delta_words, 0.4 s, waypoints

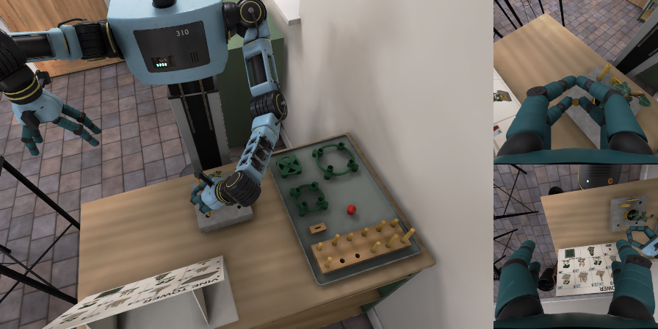R -442 506 453, 0 100 0, 99 0 16, 112, tips 19 -66 131, 19 66 131, -19 66 131, -19 -66 131. L -184 781 457, -62 71 34, 48 0 88, 0, tips 18 7 130, 19 -6 130, -19 -12 132, -19 12 131. Base. Camera 951, -5 81 59, 100 6 0

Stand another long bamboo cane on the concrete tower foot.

R right 1t500500500i500500500m500500500r500500500 L left 7 down 7 away 3 cw 1t500498499i500503498m500507498r500494498 B501501500
